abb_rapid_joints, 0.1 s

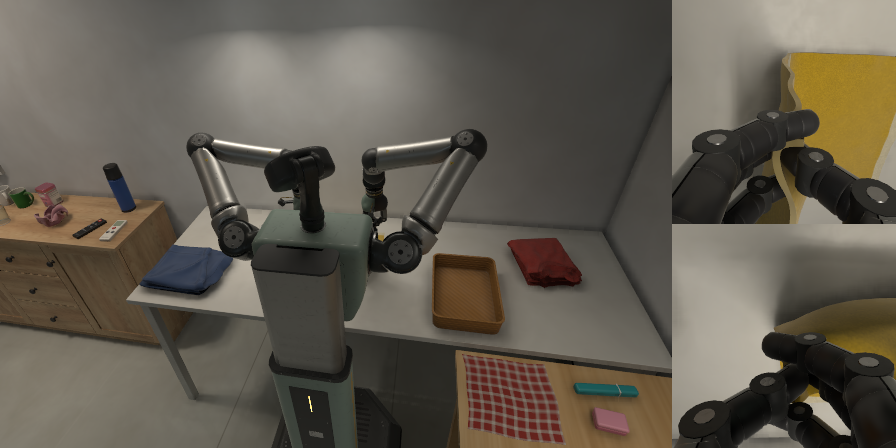R joints 137 33 -110 132 -69 27 95, 401 -123 260, 10 0 -99, -5 100 -1, 0, tips 0 6 140, 23 -3 142, 0 15 152, -23 -11 141. L joints 132 38 -108 135 -70 22 10, 401 130 244, 13 -6 -99, 99 5 13, 0, tips 0 6 144, 23 11 141, 0 -11 149, -23 5 144. Torso joints 675. Base. Camera -757 -271 1108, 79 20 -58, 20 -98 -7
T_ROB_R: MoveAbsJ [137.0,32.6,-110.0,132.0,-69.3,27.3,95.3], vmax, fine, tool0;
T_ROB_R: g_MoveTo 0.0;
T_ROB_R: Set_thumb [0.0,5.9,140.0];
T_ROB_R: Set_index [23.0,-3.2,141.5];
T_ROB_R: Set_middle [0.0,15.5,151.6];
T_ROB_R: Set_ring [-23.0,-11.0,140.6];
T_ROB_L: MoveAbsJ [132.5,37.8,-107.7,135.2,-70.1,21.8,10.2], vmax, fine, tool0;
T_ROB_L: g_MoveTo 0.0;
T_ROB_L: Set_thumb [0.0,5.6,144.4];
T_ROB_L: Set_index [23.0,10.7,141.2];
T_ROB_L: Set_middle [0.0,-10.6,149.4];
T_ROB_L: Set_ring [-23.0,4.5,144.3];
Set_torso [674.8];
Set_base [0.0,0.0,0.0];

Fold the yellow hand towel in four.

T_ROB_R: MoveAbsJ [135.2,31.8,-111.5,130.0,-69.2,25.2,93.3], vmax, fine, tool0;
T_ROB_R: Set_thumb [0.0,16.5,132.6];
T_ROB_R: Set_index [23.0,-3.4,141.6];
T_ROB_R: Set_middle [0.0,-12.0,139.5];
T_ROB_R: Set_ring [-23.0,-10.8,140.9];
T_ROB_L: MoveAbsJ [130.8,37.7,-108.9,133.6,-69.8,19.5,8.4], vmax, fine, tool0;
T_ROB_L: Set_thumb [0.0,-15.4,131.4];
T_ROB_L: Set_index [23.0,11.1,140.3];
T_ROB_L: Set_middle [0.0,11.0,140.2];
T_ROB_L: Set_ring [-23.0,11.7,140.6];
Set_base [0.1,0.2,0.0];
